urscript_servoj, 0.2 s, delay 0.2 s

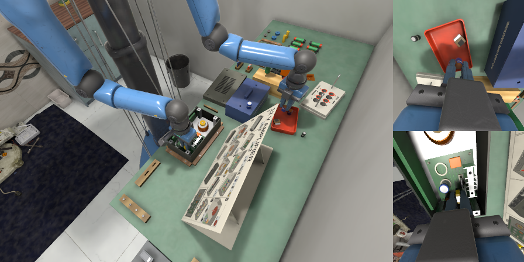R joints -41 0 88 0 -88 -72, 345 14 45, 0 0 -100, 92 39 0, 13. L joints 34 11 81 0 -92 -111, 431 455 81, 0 0 -100, -97 -24 0, 18. Torso joints 816. Base. Camera 761 -100 780, -51 21 -83, 50 86 -9
servoj([-0.7140, -0.0049, 1.5363, -0.0003, -1.5318, -1.2617]) # right
rq_move(221) # right
servoj([0.5965, 0.1940, 1.4085, -0.0041, -1.6012, -1.9289]) # left
rq_move(207) # left
set_torso([0.816])
set_base([0.000, 0.000, 0.0000])

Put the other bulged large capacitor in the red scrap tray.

servoj([-0.7127, -0.0153, 1.6532, -0.0003, -1.6380, -1.2631]) # right
servoj([0.5918, 0.2054, 1.3033, -0.0040, -1.5073, -1.9238]) # left
rq_move(254) # left
